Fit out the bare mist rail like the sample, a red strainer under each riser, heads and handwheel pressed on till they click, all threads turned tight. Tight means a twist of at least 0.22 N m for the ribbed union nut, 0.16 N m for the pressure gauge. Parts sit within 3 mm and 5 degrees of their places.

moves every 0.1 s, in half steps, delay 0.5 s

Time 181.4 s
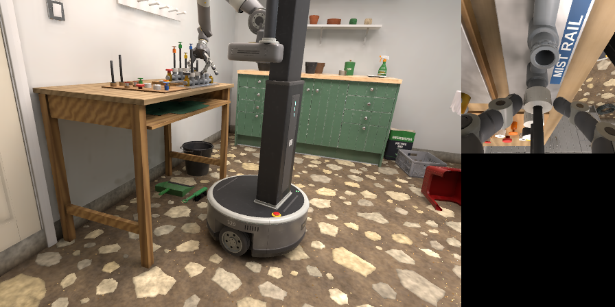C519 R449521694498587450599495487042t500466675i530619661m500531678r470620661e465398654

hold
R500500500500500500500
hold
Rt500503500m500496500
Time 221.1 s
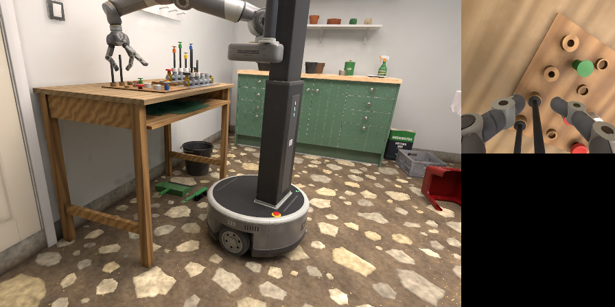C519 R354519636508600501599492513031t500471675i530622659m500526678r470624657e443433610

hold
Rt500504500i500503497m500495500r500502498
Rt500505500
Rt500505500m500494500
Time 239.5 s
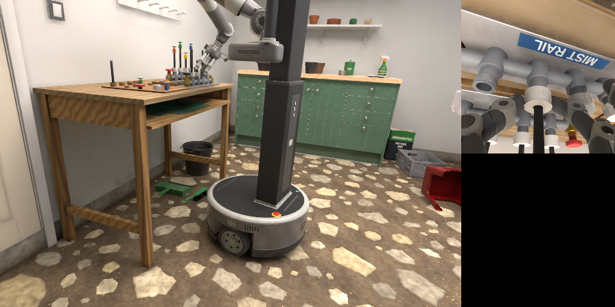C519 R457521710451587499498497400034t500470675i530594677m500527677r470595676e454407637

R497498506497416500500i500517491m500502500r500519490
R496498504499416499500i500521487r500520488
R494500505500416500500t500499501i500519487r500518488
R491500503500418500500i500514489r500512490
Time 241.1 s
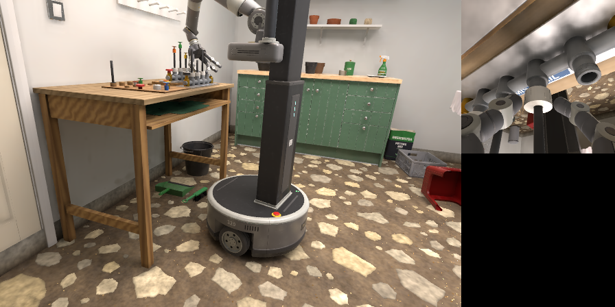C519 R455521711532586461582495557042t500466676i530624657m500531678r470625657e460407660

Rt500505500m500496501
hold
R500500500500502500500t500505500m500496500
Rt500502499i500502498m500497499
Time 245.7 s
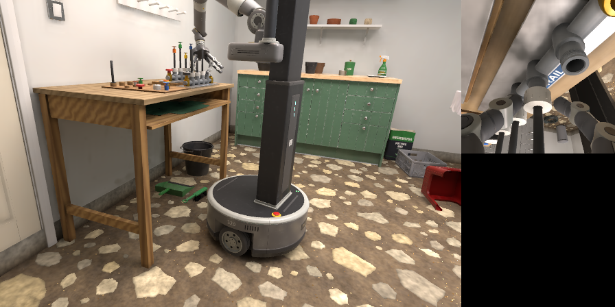C519 R455521711519587454595496532042t500466676i530624658m500532678r470624657e461407662

hold
Rt500505500m500495500
Rt500506500
R500500500500502500500m500495500
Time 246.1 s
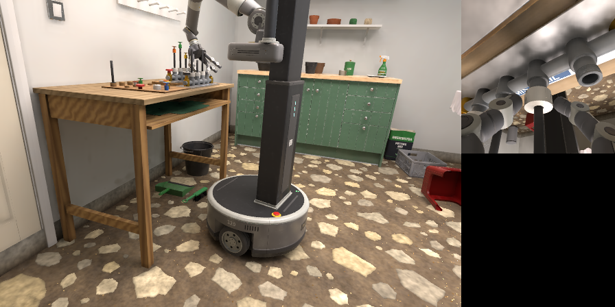C519 R455521711532587461582495557042t500466676i530624657m500532678r470625657e460407660

Rt500506498i500499501m500492497r500499501
R501500501500504500500t500512496i500496504m500481494r500495504
R503500500500518500500t500516494i500493506m500475491r500492507
R504498502500536500500t500514495i500492507m500477492r500493506
R506498503500558500500t500515495i500492506r500492506e505504517
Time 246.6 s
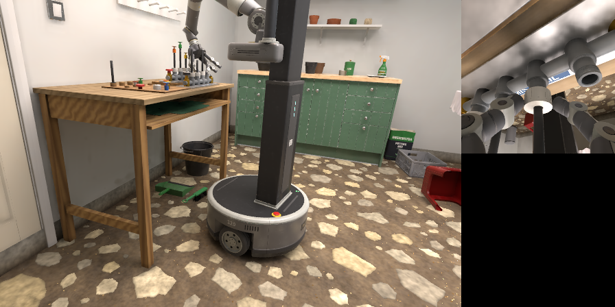C519 R455521711531587461583495556036t500470676i530624657m500529678r470625657e460407660

R506498503500574500500t500514496i500492506m500479493r500492506
R507498502500582500500i500493505m500480493r500492506
R508498500499586501500t500513496m500481494r500492505
R507498499499586501500r500494504
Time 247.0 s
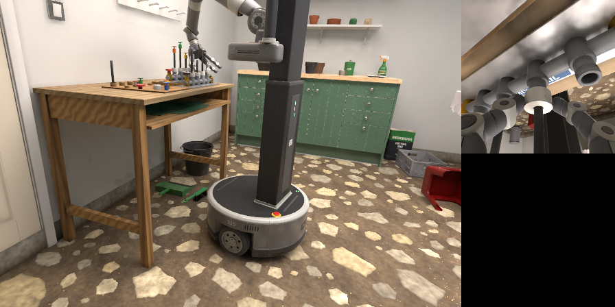C519 R455521711527587458588495548032t500471676i530620662m500527678r470620661e461407661

R507498499500584500500i500501499m500482494r500497502
R506498497500582500500t500512496r500496502
R504498496500582500500r500498501e487494463
R506498495500584500500m500483494
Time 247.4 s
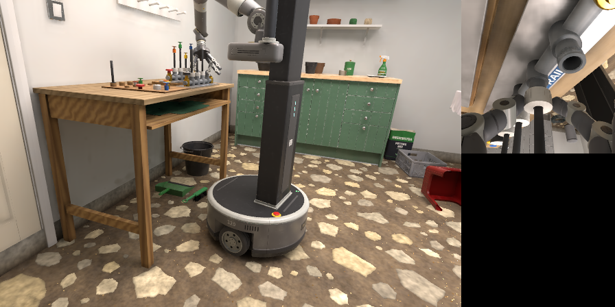C519 R456521711501587450600495492032t500471676i530608671m500526678r470611668e463406664

R505498493500584500500r500497501
R503500494500582500500
R502498493501578499500
R500498494501562499500m500481494r500495502
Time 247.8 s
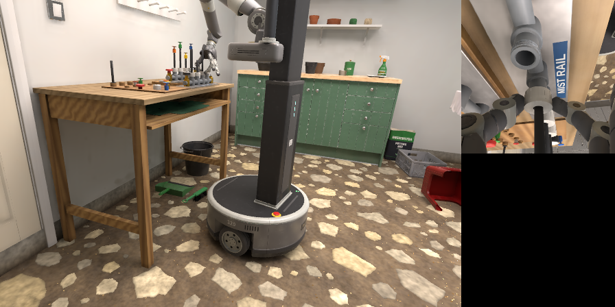C519 R456521711470586460575495434032t500471676i530604673m500527678r470604672e462403659

R500498497500542500500t500513496m500480494r500495502
R501498499500522500500t500514495m500480493r500495502
Rt500514496m500479493
Rm500480493
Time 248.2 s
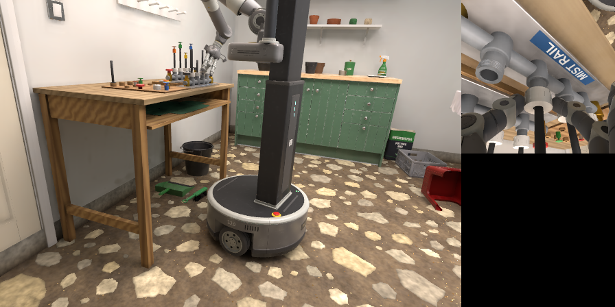C519 R457521710452586486519495402032t500471676i530603673m500527678r470601674e457404644

Rt500513496m500481494
R500498500t500510497i500504498m500485495
Rt500503499i500501499m500495499
R500498500500498500500t500499500i500499500m500501500
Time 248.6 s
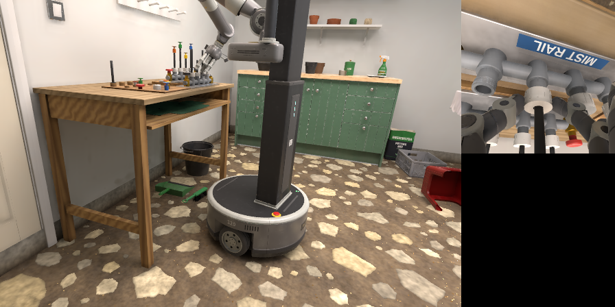C519 R457521710450587500492495400032t500471676i530603673m500526678r470596676e454406637

R500498503500482500500t500498500i500499501m500502500
R500500503500462500500t500497500i500496502m500503500e514492547
R500500506499442501500t500497500m500503500
R498500507499424501500i500501500r500504498
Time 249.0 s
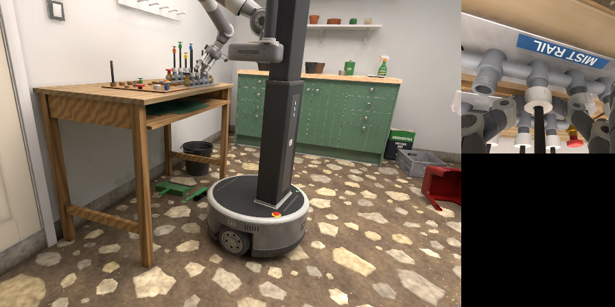C519 R457521710450587500492495400033t500471676i530604673m500527678r470595676e454406637

R498500507500416500500i500510494r500514493
R497500506500416500500i500516489r500517491
R494498505500416500500i500512492r500516490
R494500505500418500500i500512491r500516489
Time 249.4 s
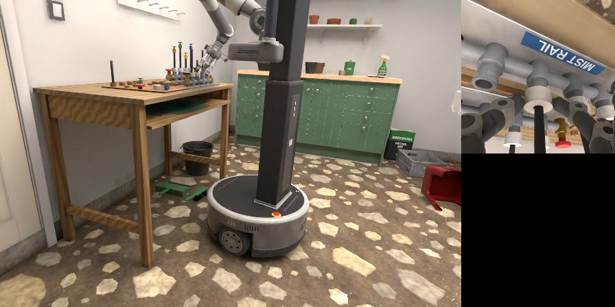C519 R457521710452586486519495402039t500468676i530600675m500530678r470595676e457404646

R494500503500418500500i500510492r500513490
R493500501499416499500e495518515
R492500500499418499500i500505495r500503497
R493502498500418500500r500504496
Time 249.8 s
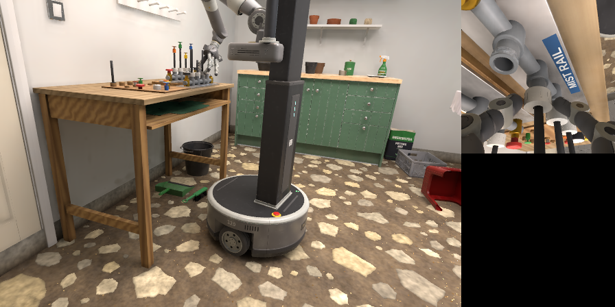C519 R456521711470586460575496434042t500467676i530614666m500531678r470611668e463403660

R494500497500418500500
R494500497501422499500i500505496
R494500497501438499500i500505496
R496500498500458500500
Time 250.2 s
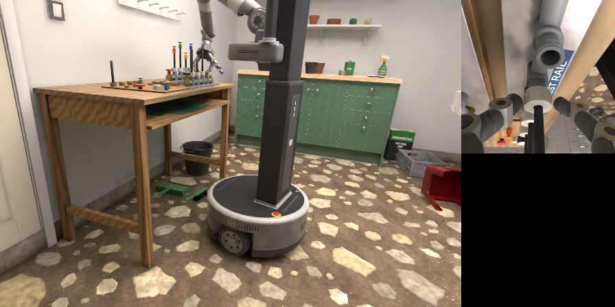C519 R455521711500586449600495492042t500467676i530623659m500532678r470621660e463406664

R499500499500478500500
hold
hold
hold
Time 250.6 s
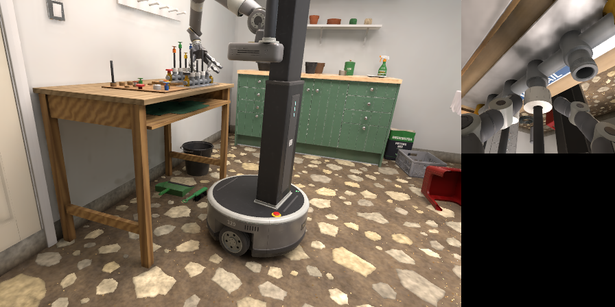C519 R455521711528586458588495548042t500467676i530622659m500532678r470622660e461407661

Rt500505500m500495500r500503497
hold
R501498501500502500500t500502500m500499500
R501498501500504500500t500505498i500498501m500492497r500503498
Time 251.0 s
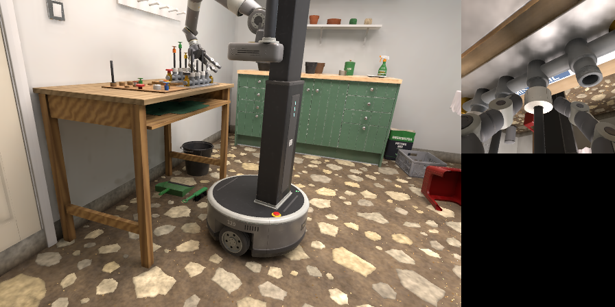C519 R455521711532586461582495556042t500467676i530625657m500532678r470622660e460407660

R501500501500518500500t500512496i500495504m500481493r500499500
R504500502500536500500t500519493i500493506m500471489r500495504
R506500503500558500500i500492506r500492506
R506500503500576500500t500519494i500492506r500492506
R507498502500582500500i500492506r500492506e510494510
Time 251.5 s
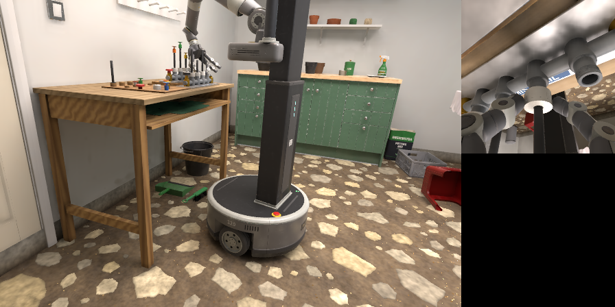C519 R455521711531586461583495555036t500469676i530625657m500529678r470621661e460407660

R507498502501584501500i500492505r500492505
R507498499501584501500i500492505r500492505
R507498499500584500500i500492505r500492505
R506500497500584500500t500518494i500492505r500492505
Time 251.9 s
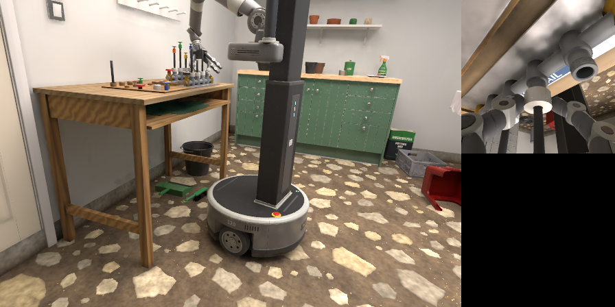C519 R455521711517586452597495524031t500471675i530616664m500526677r470616664e462407664

R507500496500584500500i500492505r500493504e489492464
R506498495500584500500t500517494i500493504m500473490r500496502e483496453
R505500493500582500500e478498441
R505500493501582501500t500516495m500474491r500498500e473504432
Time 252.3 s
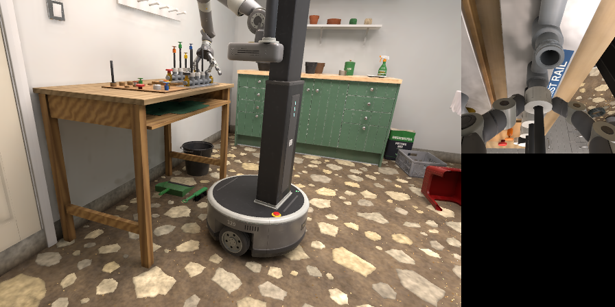C519 R456521711484587453592495460031t500472675i530607670m500526677r470606671e463404663

R503500494500578500500
R500498494500562500500r500497501
R500498497501542499500t500515495m500475491r500497501
R501500499500522500500m500476491r500498501
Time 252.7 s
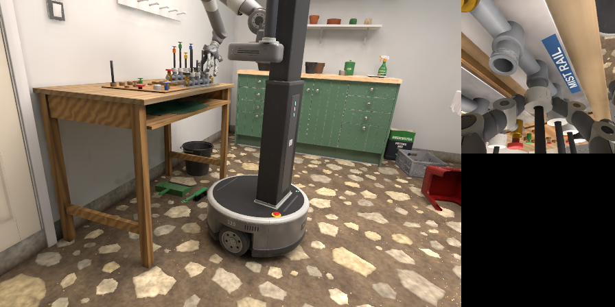C519 R457521711459586472548495413031t500472675i530598675m500527677r470599675e460403653

R500500500t500514495m500477491
Rm500478492
Rt500513496
Rt500510497m500483495
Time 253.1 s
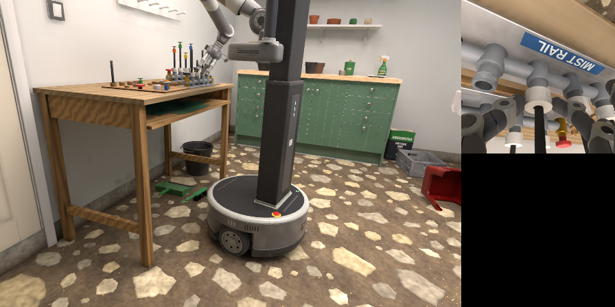C519 R457521710450586497498495400031t500472675i530597676m500526678r470596675e454405639

Rt500503499m500494499
R500500500500498500500t500499500m500501500
R499500501501482499500t500498500m500502500
R500500503501462499500t500497500m500503500
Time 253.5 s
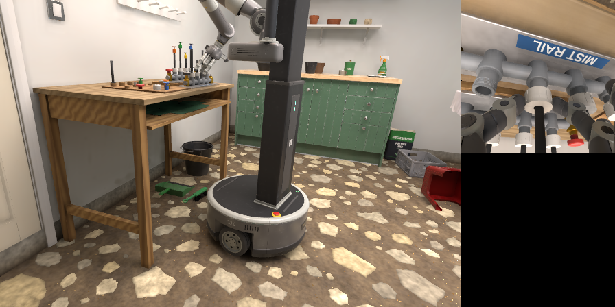C519 R457521710450586500492495400032t500472675i530597676m500527678r470595676e454406638

R500500506500442500500
R498500507499424501500t500498500
R495498507499416501500t500498500i500513492m500501500r500515492
R495498507500416500500i500517490m500501500r500520489
R496500504501416499500i500516490r500522486e512512546
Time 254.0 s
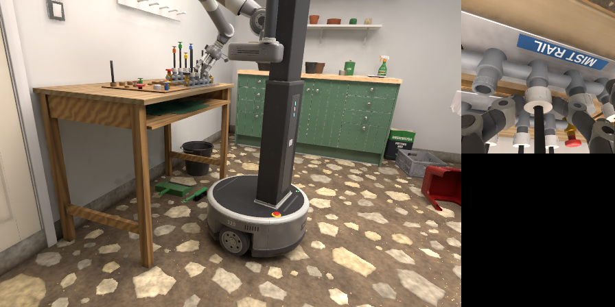C519 R457521710450587495502496400036t500470676i530597676m500529678r470595676e456404642

R494500503499416499500i500516489m500501500r500515489
R494500503499416499500i500512491r500511492
R494500503500418500500
R493500501500418500500i500504496r500504497
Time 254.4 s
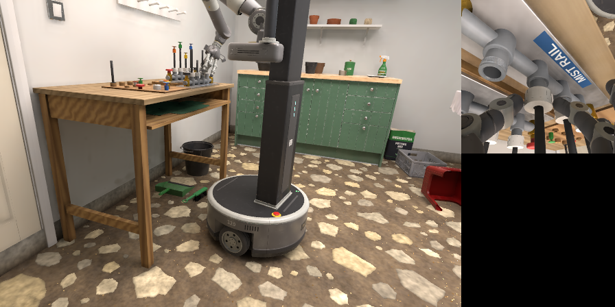C519 R457521711460586469556496417040t500467676i530603673m500531678r470602673e463402658

R492500500500416500500
R493500498500418500500i500503497
R494500497500422500500i500505496
R496500496501438499500
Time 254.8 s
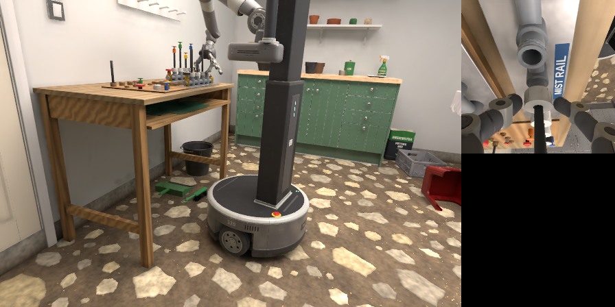C519 R456521711488586451595495469042t500467676i530622659m500532678r470622659e464405664

R496500496501458499500i500503497
R499500499500478500500
hold
hold
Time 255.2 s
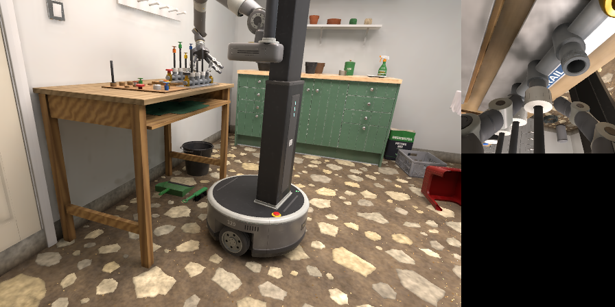C519 R455521711519586454595496532042t500467676i530621660m500532678r470625657e462407663

hold
Rt500504500m500495500
R500500500500502500500
Rt500505500m500495500
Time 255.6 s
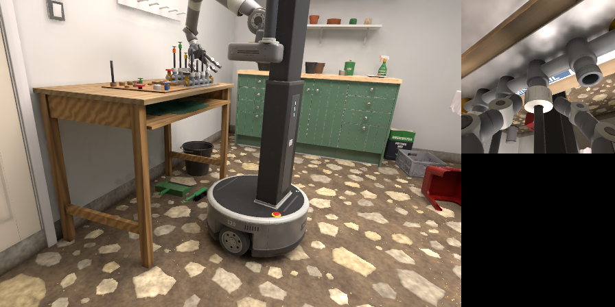C519 R455521711532586461582495557042t500466676i530625657m500532678r470625657e461406660

R500500500500504500500t500502500i500499501m500496499
R501500501500518500500t500508498i500495504m500486496r500497502
R504500502500536500500t500515495i500493506m500475491r500494505e501506510
R504500502500558500500t500517494i500492506m500473489r500492506
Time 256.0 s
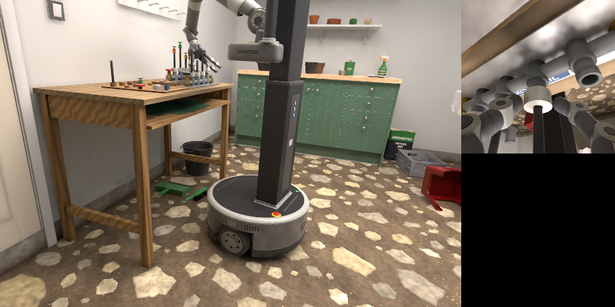C519 R455521711531586461583495556036t500469676i530625657m500529678r470625657e461406661

R504500502500574500500t500517494i500492506m500475490r500492506
R507498502500582500500t500515496i500492506m500477492r500492506
R508498500500584500500t500514496i500492505m500478492r500492505
R507498499500584500500t500513496i500492505m500479493r500492505
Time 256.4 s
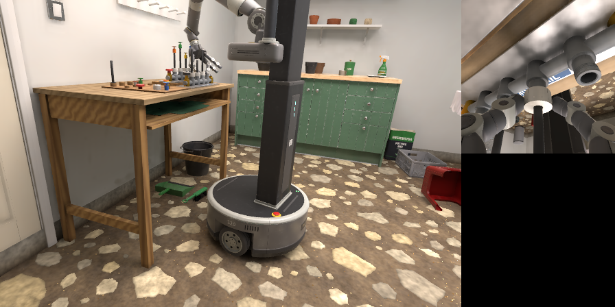C519 R455521711526586457590495543031t500471676i530621660m500526678r470621660e461407662

R507500499501584501500i500492505m500481493r500492505
R506500497501582501500t500512497i500492505m500482494r500492505
R504498496500582500500t500511497i500492505r500492505e489492464
R504500496500584500500i500491504m500483494r500491504
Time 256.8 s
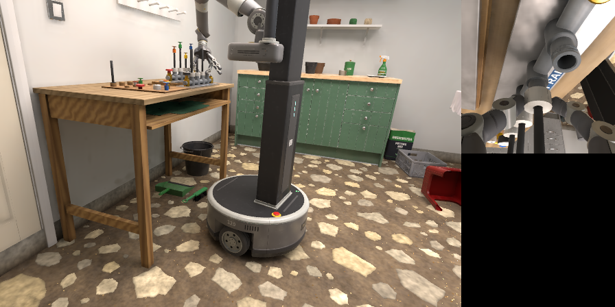C519 R456521711497586450599495484031t500471675i530611667m500525678r470612667e463406664

R503500494500582500500t500510497m500483495r500493503
R503498494500582500500i500495502m500484495r500495502
R502500493500578500500m500485495
R500500494500562500500t500509497
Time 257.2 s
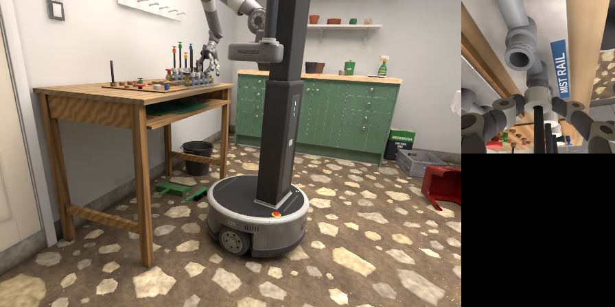C519 R457521711467586462569495428031t500471676i530602673m500526678r470602673e463403659

R500500497500542500500m500486496e477516445
R501498499500522500500
R500498500m500485495
hold
